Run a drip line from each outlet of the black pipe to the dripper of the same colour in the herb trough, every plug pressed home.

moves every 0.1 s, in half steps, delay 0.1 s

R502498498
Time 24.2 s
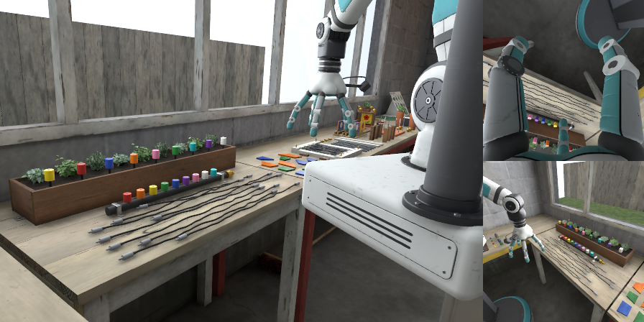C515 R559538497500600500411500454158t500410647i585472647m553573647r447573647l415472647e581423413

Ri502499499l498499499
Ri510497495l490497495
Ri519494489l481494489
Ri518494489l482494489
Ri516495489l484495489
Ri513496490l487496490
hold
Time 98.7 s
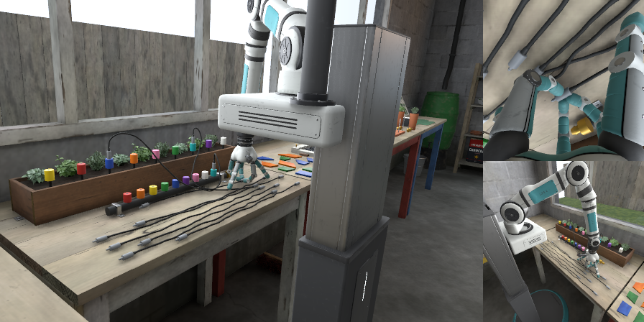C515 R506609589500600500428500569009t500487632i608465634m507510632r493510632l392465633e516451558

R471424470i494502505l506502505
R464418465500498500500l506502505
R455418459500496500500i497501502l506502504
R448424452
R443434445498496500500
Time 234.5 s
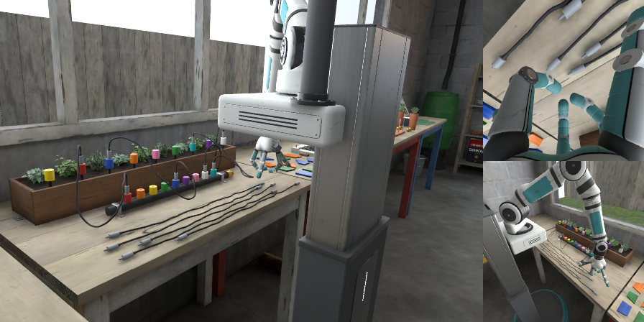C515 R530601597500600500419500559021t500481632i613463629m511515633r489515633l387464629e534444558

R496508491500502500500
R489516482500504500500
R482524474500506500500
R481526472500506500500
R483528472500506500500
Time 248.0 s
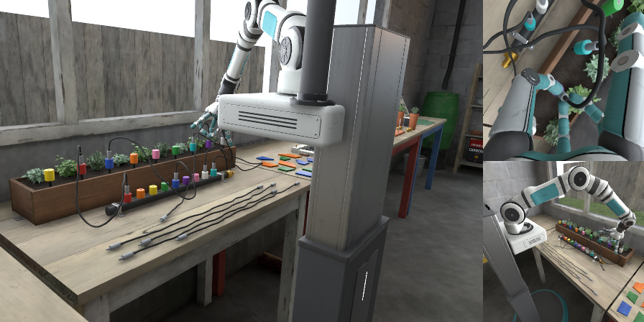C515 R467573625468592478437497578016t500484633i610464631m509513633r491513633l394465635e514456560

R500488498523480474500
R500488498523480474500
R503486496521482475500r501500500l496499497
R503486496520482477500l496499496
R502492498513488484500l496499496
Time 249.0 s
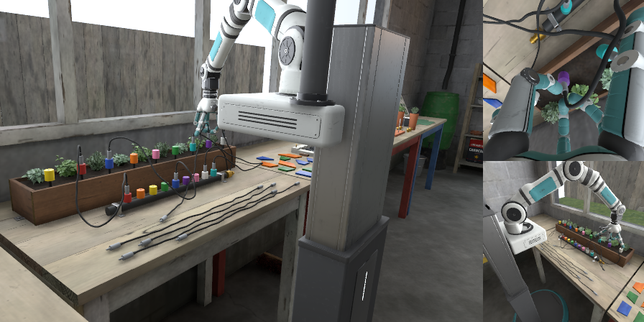C515 R468570625500600500421500561017t500483633i612463630m510513633r491513633l387464629e506447551

Rt500505500r503496500
Rt500505500m497496500r503496500
Rt500505500m497496500r503495500
R502500500t500505500m499500500
R502508498t500501499m499499499r501499499
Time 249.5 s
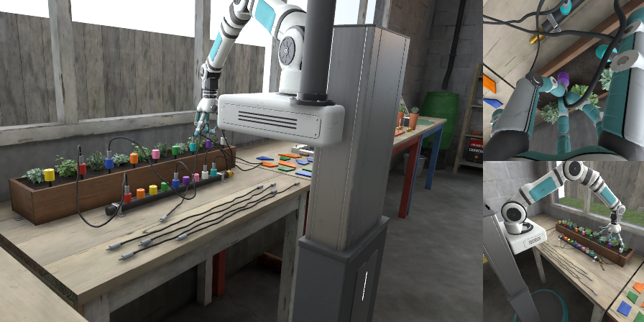C515 R468570625500600500421500561006t500490633i612463630m507509634r493509634l387464629e505447551

R503516496t500505496i499500501m496496496r504495495l502500502
R505522497i498501501l504501503
R505526495i498501502r504495496l505501504
R505526495l503501503
Ri497501503m497496498l502501502
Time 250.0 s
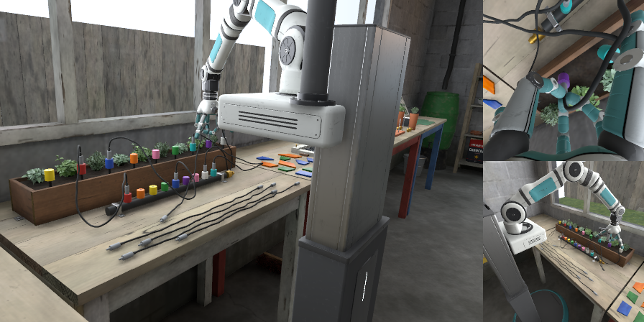C515 R468572625500600501421500561005t500491631i611464631m506508631r493509634l391465632e505448552

Rt500505498i497501502r504494496l503501502
Ri498501502m497495498l502501501
Rt500506497r505494495l503501502
Rm496495497r505493495
Rt500507496i500501500r506493494l503501502
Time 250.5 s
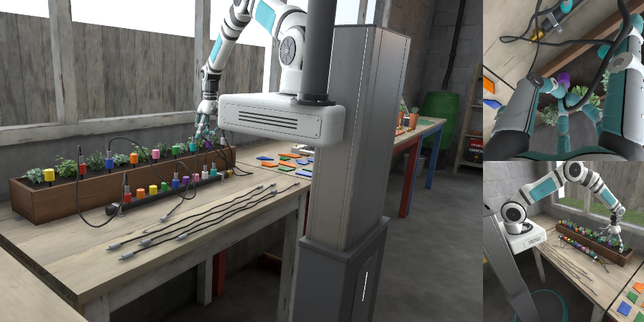C515 R468572625500600500421500561005t500491631i608465633m506508632r493509634l394466635e505448552

Rm495494496r506492494l502501502
hold
Rt500508495i497501502m495493496r507491493l502500502
Ri496501503m495493495
Rt500509494i495501504m494492495r507491492l503501502
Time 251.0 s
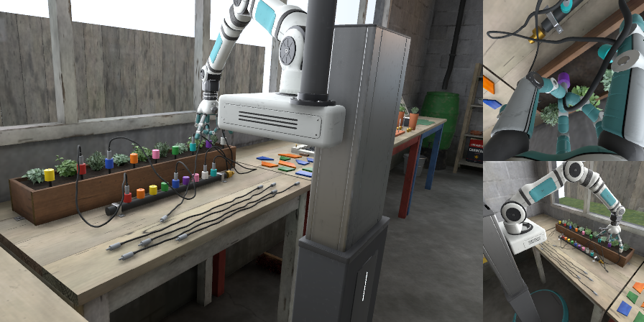C515 R468572625500600501421500561005t500491631i607465634m506508632r493509634l397467637e505448552

Rt500510494i494502504r507490492l501501501
Rt500510493m494491494r508490491l501501501
Rt500511493i497502502l502500501
Rt500511492i497502502m493491493r508489490l501500500
hold
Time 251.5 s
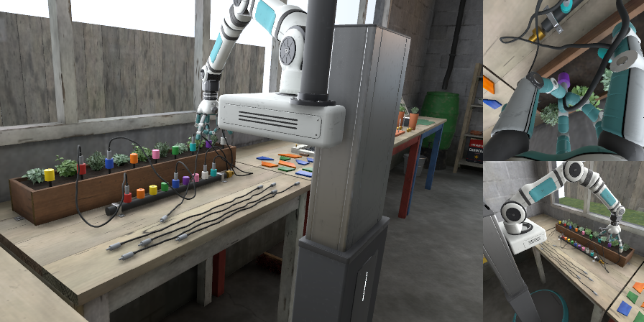C515 R468572625500600500421500561005t500491631i602467638m506508632r493509634l400467639e505448552

Ri497501502m493490493l501500500
R503508496t500507494i501500500m496494495r506493492l497499498
R501502496t500498499i507498495m501501499r500500497l492497494
R500500498t500491501i511497491m504506501r497505499l488496491
R499496496t500490501i510497491m505507501r496506499
R495484493t500490502i508498493m505507502l493498495
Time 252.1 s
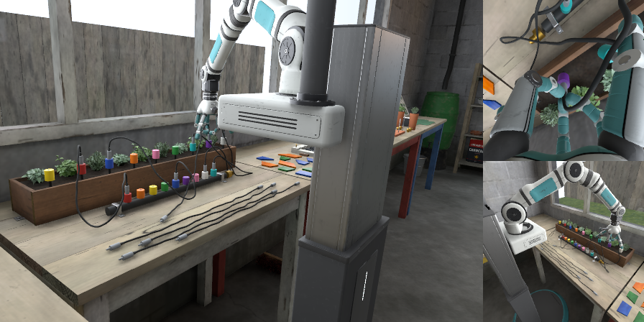C515 R468572625500600500421500561011t500487631i608464633m508511631r492511632l392464633e505448552

R490468490t500496501i504499497m502503501
R488448488t500500501
R490434486t500501500i499500501
R508424479t500501500
R529424465500498500500
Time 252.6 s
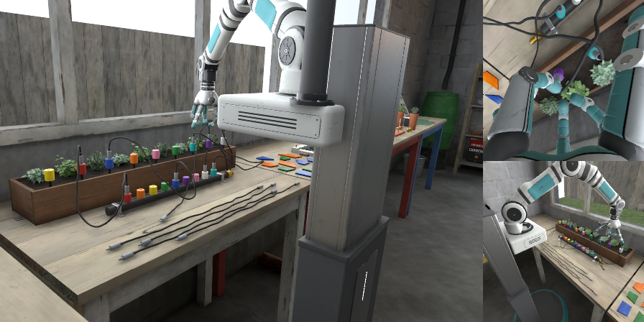C515 R465560623500600500421500561021t500481633i614463628m511515633r489515632l388463630e505442548

R556444447500494500500
R577470435500492500500
R586490428498492500500
R581498423498492500500
R563506412498492500500
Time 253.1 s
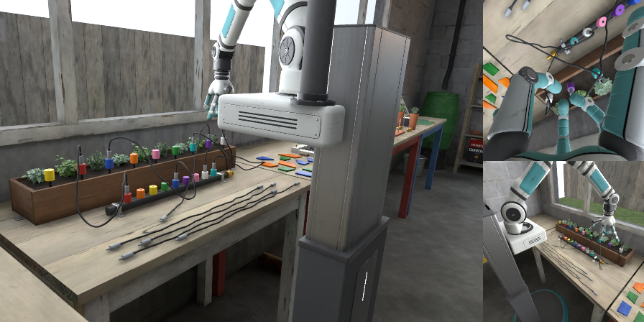C515 R483550607500600500417500556021t500481633i613463629m511515633r489515632l388464630e515424536

R540508402500492500500
R509512396500492498500
R483516393498490498500
R464518396498490500500
R457518399498492500500
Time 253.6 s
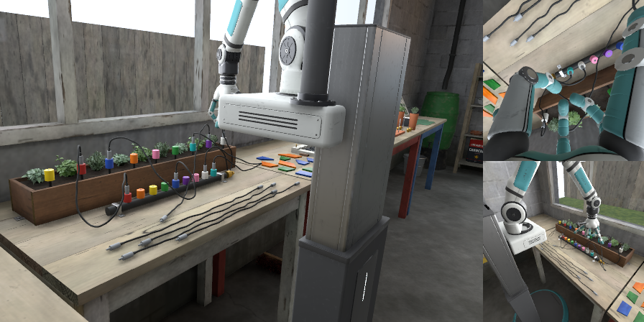C515 R487554581500600500413500549021t500481633i613463629m511515633r489515632l388464630e519414524

R455518400500492500500
R455518400500492502500
R457516401500492502500
R457518401498490500500
R455518400498490500500
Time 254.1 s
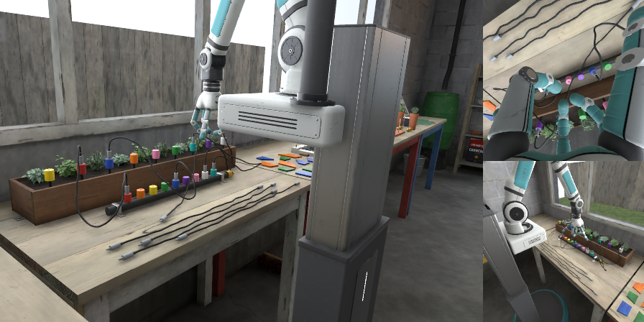C515 R474559554501600501410500543021t500481633i613463629m511515633r489515632l388464630e513411513

R455518402498492502500
R455518402498492502500
R455518402500492502500
R455518400500492502500
R457520401498490502500
